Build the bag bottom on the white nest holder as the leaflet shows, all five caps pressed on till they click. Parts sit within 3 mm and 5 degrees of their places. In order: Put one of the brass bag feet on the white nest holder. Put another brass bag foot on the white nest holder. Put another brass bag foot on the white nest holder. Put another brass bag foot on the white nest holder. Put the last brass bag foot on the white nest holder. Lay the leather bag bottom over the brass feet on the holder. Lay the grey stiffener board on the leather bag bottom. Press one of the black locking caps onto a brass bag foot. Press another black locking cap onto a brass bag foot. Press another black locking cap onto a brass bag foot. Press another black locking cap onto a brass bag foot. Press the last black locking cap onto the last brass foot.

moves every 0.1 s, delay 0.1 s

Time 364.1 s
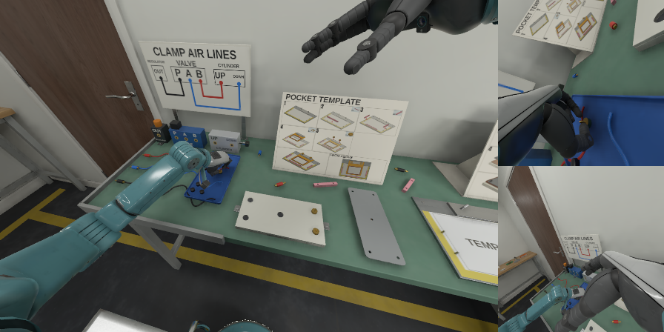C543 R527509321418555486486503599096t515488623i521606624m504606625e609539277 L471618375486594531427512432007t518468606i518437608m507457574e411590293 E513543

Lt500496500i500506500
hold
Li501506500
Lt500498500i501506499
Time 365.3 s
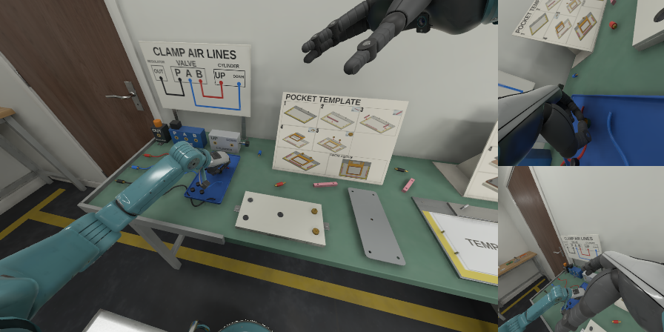C543 R527510321418555486486503599096t515488623i521606624m504606625e609539276 L470618375486594531427512432000t518463605i520448607m507457571e411590293 E513543

Lt500499500i500502500m500500497
Lm500500497
hold
L500498500t500497499m500499498
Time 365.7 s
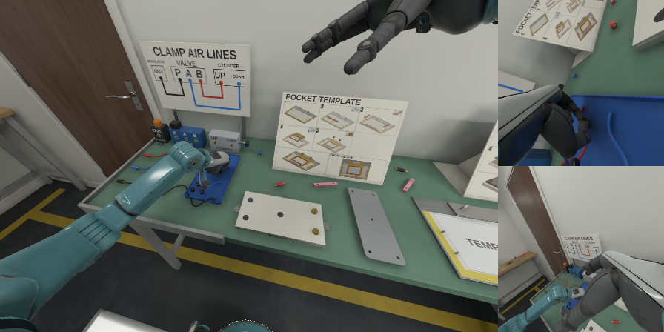C543 R527509321418555486486503599096t515488623i521606624m504606625e609539277 L471618375486594531427512432000t518464606i519448608m507457568e411590293 E513543

L500488500
L502475499500501500500
L508464493500504500500
L515460486500507500500
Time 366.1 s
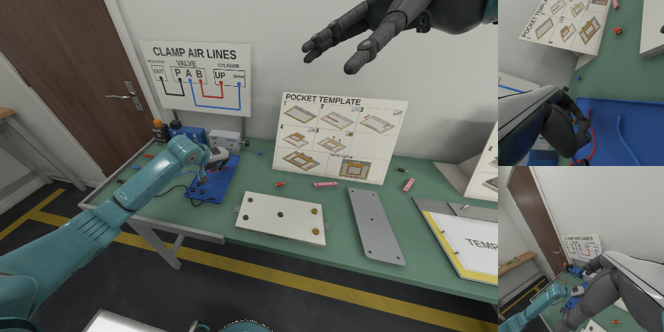C543 R527509321418555486486503599096t515488623i521606624m504606625e609539276 L471611374487594531426512433000t517464606i519448608m507456566e411589294 E513543

L525466476500510500500
L534477469500511500500
L539488464500512500500t501497499i501503498
L541495464500511500500t501498499
